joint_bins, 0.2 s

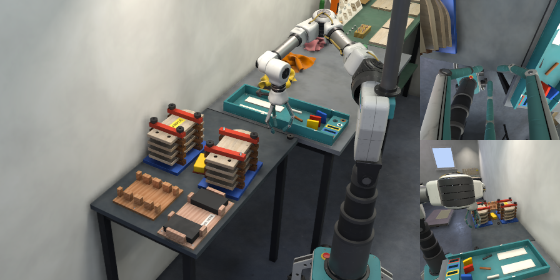R joints 114 62 -120 123 -87 81 4, 369 -243 125, -5 -8 -100, -58 -81 9, 41, tips 0 -27 199, 23 13 200, -23 13 199. Torso joints 352. Base. Camera 227 1748 1437, 18 -80 -57, -98 -22 0

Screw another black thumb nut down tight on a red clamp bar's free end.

123 151 119 134 109 127 90 60 128 128 128 128 128 128 128 128 128 128 128 128 128
